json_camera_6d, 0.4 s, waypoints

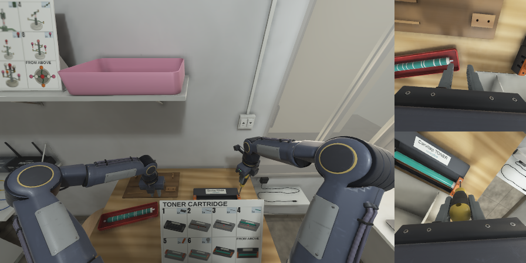R 236 238 712, 0 81 59, 82 -34 46, 32. L -214 323 734, 0 81 59, 100 -1 1, 26. Base. Camera 822, 0 -81 -59
{"right": {"position": [0.236, 0.238, 0.712], "rotation": [-0.576, -0.480, 0.662, 0.818, -0.340, 0.465], "gripper": 0.032}, "left": {"position": [-0.214, 0.323, 0.734], "rotation": [-0.011, -0.589, 0.808, 1.000, -0.007, 0.008], "gripper": 0.026}, "base": [0.000, 0.000, 0.000]}

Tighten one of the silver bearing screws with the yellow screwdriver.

{"right": {"position": [0.235, 0.240, 0.713], "rotation": [0.318, -0.555, 0.769, 0.948, 0.186, -0.258], "gripper": 0.000}, "left": {"position": [-0.214, 0.323, 0.734], "rotation": [-0.011, -0.589, 0.808, 1.000, -0.007, 0.008], "gripper": 0.026}, "base": [0.000, 0.000, 0.000]}
